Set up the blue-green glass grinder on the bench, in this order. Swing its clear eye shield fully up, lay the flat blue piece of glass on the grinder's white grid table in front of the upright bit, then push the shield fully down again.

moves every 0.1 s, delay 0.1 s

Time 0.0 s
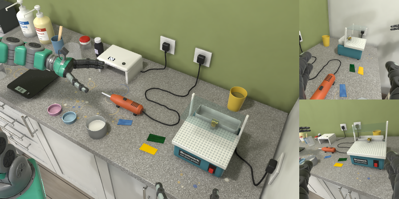C547 R523676326506524597598515490126t500425646i512574647m488574647e471619257 L446676440594521474474497403126t500575645i512426647m488426647e331636429

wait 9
L500500500501500500500t500499500i500501500m500501500
R500500502499501500500t500506500i500494500m500494500 L501503499506502501500t500494500i500506500m500506500
R501500505498501500500t500512500i500489500m500489500 L502506498511503501500t500488500i500512500m500512500
R501500508498502500500i500489500m500489500 L504509498518505502500t500488500i500512500m500512500
R501501510497502500500t500510499i500490499m500490499 L504511498525507503500t500490500i500511500m500511500
R501501513496503500500t500507500i500489500m500489500 L505513497528508503500t500493500i500511500m500511500
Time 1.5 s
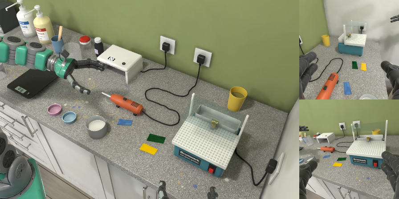C547 R524676328508526596598515488112t500435646i512564647m488564647e470618259 L447679439593526473470511405111t500565646i512437647m488437647e332635429

R502501514495504500500t500506500i500489500m500489500 L505514497529507503500t500495500i500511500m500511500
R501500516495504500500t500505500i500488500m500488500 L505514496529507503500t500495500i500511500m500511500
R501500518494504500500t500506500i500489500m500489500 L505513496529508504500t500494499i500511498m500511498
R502501520494505500500t500507500i500489500m500489500 L505513497529509504500t500493500i500511494m500511494
R503502519494505500500t500508500i500490500m500490500 L505512496528510504500t500492500i500509494m500509494
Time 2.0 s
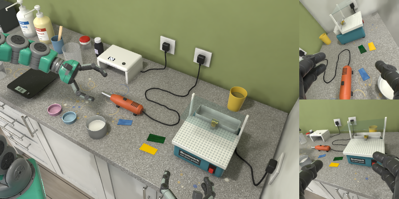C547 R525677336513534593597514481087t500445646i512548647m488548647e466615267 L450686438587544479456553428086t500555646i512452647m488452647e337631426

R502501520494505500500t500509500i500495500m500495500 L505512495528511505500t500491499i500506494m500506494
R502501520493505500500t500509500i500496500m500496500 L505511496527512505500t500491495
R502500520493505500500t500509500e486493529 L505510495527513506500t500491492
R503500519494505500500t500499500i500496500m500496500e486494528 L505510495526514506500t500496501i500504499m500504499
R503502519494506500500t500509499i500489499m500489499 L505509496526514507500t500500499i500499500m500499500
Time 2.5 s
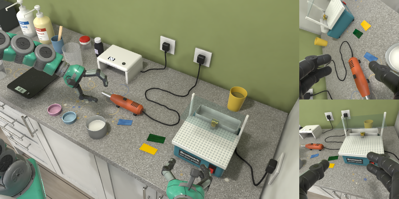C547 R527678347521545587595512471064t500458646i512539647m488539647e459611283 L452693436578561488438575478061t500541640i512463639m488463639e345624421

R502502520494505500500t500503500i500499500m500499500 L506507496525515507500t500497499i500501500m500501500
R501501520493505500500t500510499i500495499m500495499 L506507496525515507500t500490497i500504499m500504499
R502501520493505500500t500499500i500505500m500505500 L506508496524516507500t500499497i500499500m500499500
R502501520494505500500 L505510496524516508500t500501497
R502501520494505500500t500497500 L505512495523517508500t500504498
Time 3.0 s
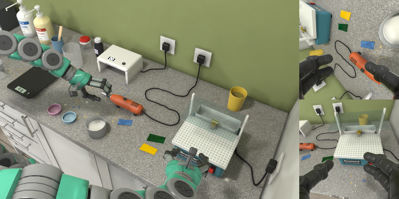C547 R528679357528555579592508461054t500463645i512534646m488534646e454610297 L455698434568573497430565530054t500536639i512465639m488465639e356617415

R502501519494505500500 L505514495522518509500i500498500m500498500
R502501520494505499500 L506516496522518510500
R502501520494505499500 L506518496521519510500
R502501519494505500500 L506520496520519511500
R502501516495504500500 L505521495520520512500
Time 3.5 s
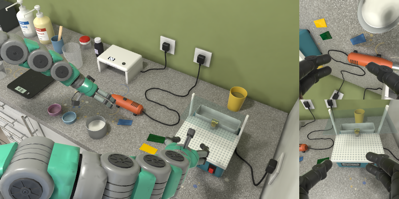C547 R529680366534562571589504454059t500461645i512537646m488537646e449610308 L457705432557582507438537569060t500539638i512462639m488462639e367614410

R502501513496503500500 L505521495519520512500
R501501511497503500500 L505520495518519511500
R501501510497503500500 L505519496517517510500
R501501507 L503515497514514508500
R501500505499501499500 L502511498510510506500
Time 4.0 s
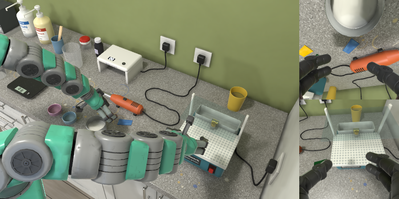C547 R530681373538567564586501448059t500461645i512537646m488537646e446612319 L460716430544588519463499593060t500539638i512462639m488462639e384613402

L501506498
hold
L500500500500500500500
L500500500
R501501501 L500501500500500501500t500498497i500503496m500503496
R505507506 L502502501498500503500t500495492i500505493m500505493
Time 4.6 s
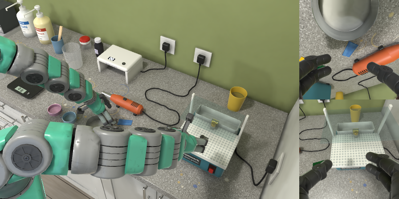C547 R531681374539568563585500447059t500461645i512537646m488537646e445612320 L460719430541588523472489595060t500539638i512462639m488462639e389613398

R510514512e513508509 L505504503497500505500t500495493
R515520517e520512511 L508507504496500507500i500504495m500504495
R517521519501500500500e523512511 L510509505495500509500i500503497m500503497e526503517
R515511517 L511509506494499511500t500500499
R511495513 L511511505494499512500t500499499
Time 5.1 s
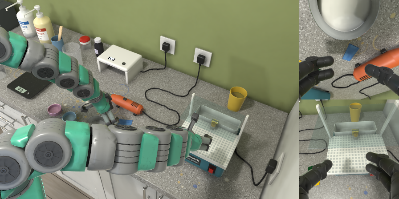C547 R537689382538568563585500448059t500461645i512537646m488537646e454617325 L463722431530594516473492596047t500533630i512469631m488469631e399614407

R508479510499500500500 L512509506494500511500t500497499i500501500m500501500
R507467509498500501500 L510511505494500511500t500498502i500503500m500503500
R508462512498499501500i500501500 L511510506494500511500t500499500i500501500m500501500
R509463515498499502500 L511512505494500511500t500499500
R512466519498500502500 L511515505495500510500
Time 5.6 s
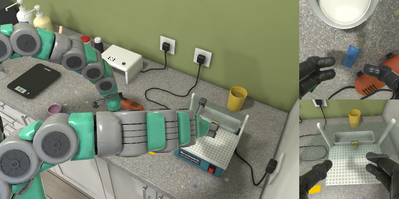C547 R542675388538570561585499448060t500461645i512538646m488537646e456615329 L469727434510599505474498597043t500532630i512471630m488471630e415620418

R514468523498500502500 L508519504496500508500
R515473526498499502500 L505520503498500505500
R516477527498499502500 L501520501
R517483526499499502500e540503497 L500517500
R516487525499499501500e540504499 L499513500
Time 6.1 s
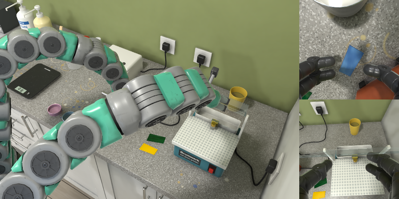C547 R548662399535575556585499447060t500461645i512539646m488538646e468615330 L471736435500600500474500597043t500531629i512471630m488471630e425625422

R514493522500499501500i500499501e534509502 L500510500
R510496515 L500510500
R506499509 L501507500
hold
Lm500499501
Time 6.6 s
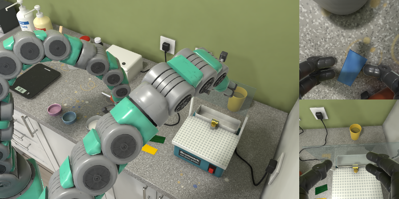C547 R554658408534577555585500448060t500461645i512538647m488538646e483619330 L471741435500600500474500597043t500531629i512471630m488471630e427628423

L500501500i500499501
Lt500499500
R497500496 Lt500495500i500504501m500504501
R492499487i500501500
R487499476500500500500
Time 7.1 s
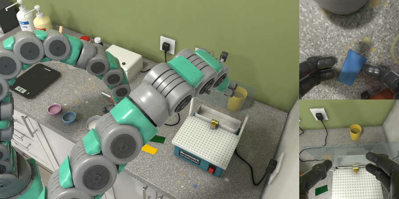C547 R554658407534576555585500448060t500461645i512538647m488538646e482618330 L471741435500600500474500597042t500530629i512471630m488471630e426628423

R484500468499501500500 Lt500497500i500504500m500505500
R483502463499502499500 Li500505500m500505500
R483506459500503499500 Lt500498500
R482510456500504499500 Lt500498501i500504501m500504501
R483512453500505500500 Lt500497501i500504501m500504501
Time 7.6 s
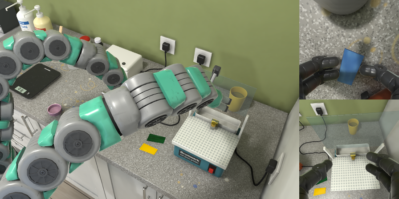C547 R546659391536575556584500446060t500461645i512538647m488538646e464609325 L471742435500600500474500597030t500525629i512478630m488478630e426628423

R483514450500506500500 Li500504501m500504501
R482513448500506499500 Lt500496500i500505500m500505500
R483514449499506499500e469495479 Lt500501500i500501500m500501500
R482513449499505499500e471496478 Lt500498499i500502499m500502499
R483513449500505499500 Lt500497498
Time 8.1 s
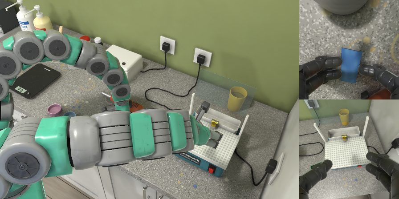C547 R537666365543572555579500438060t500461645i512538647m488538646e446604312 L471741435500600500474500597025t500523630i512481631m488481631e426628423

R483513448500506499500 Lt500496499i500503499m500503499
R483514448500506500500
R484512450500506500500 L500498500
R484513452500505500500 L500494500
R487511462499504500500 L500488500
